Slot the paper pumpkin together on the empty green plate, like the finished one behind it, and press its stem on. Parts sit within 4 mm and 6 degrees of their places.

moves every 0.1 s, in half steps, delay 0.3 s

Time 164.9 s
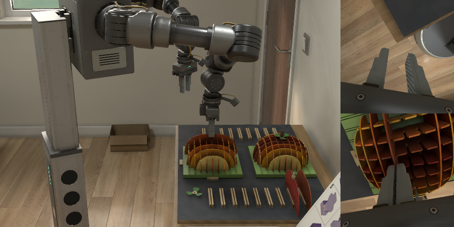C523 R533696648500600500498500400001e553595599 L511683734500600500431500428026e487587783

hold
hold
R500498500
R500490500
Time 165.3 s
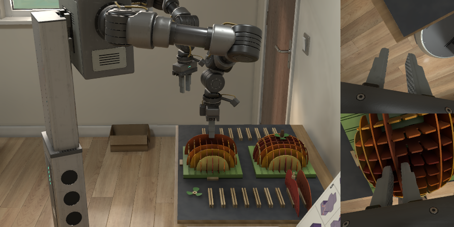C523 R533696648500600500498500400013e553595599 L511683734500600500431500428026e487587783

R500480498
R499484488
R498494480
R498508482
R499516492e500506496
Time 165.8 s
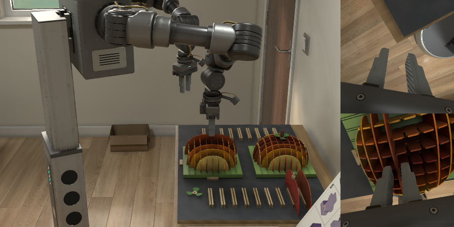C523 R533693647500600500498500400013e553594599 L511683734500600500431500428026e487587783

R500522498e499510508
R500522500
R500514500
hold
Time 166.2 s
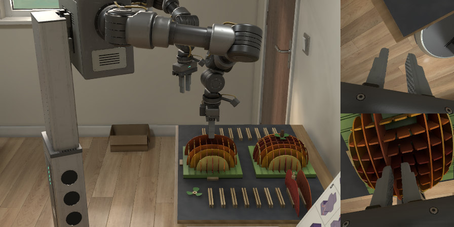C523 R533695644500600500498500400013e553594596 L511683734500600500431500428026e487587783

hold
hold
hold
R500490500
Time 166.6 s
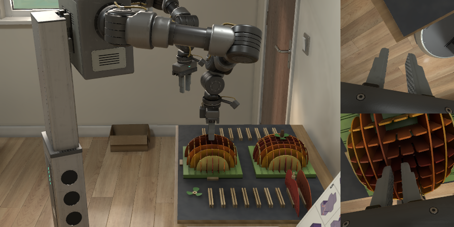C523 R533697645500600500498500400013e553595596 L511682734500600500431500428026e487587783

R503474496498502500500
R522466481498514500500
R544470462500526500513
R556482449500536500500
R562494442500540500500
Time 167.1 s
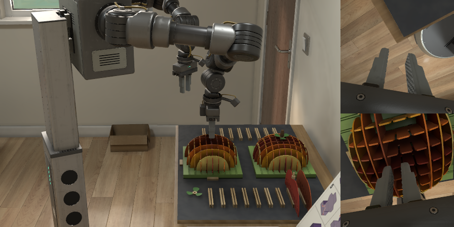C523 R534694644500600500497500400013e553593596 L511683734500600500431500428026e487587783

R563500440500540500500
R566500442500540500500
R564500444500540500500e482492450
R562500444500540498500e485488461
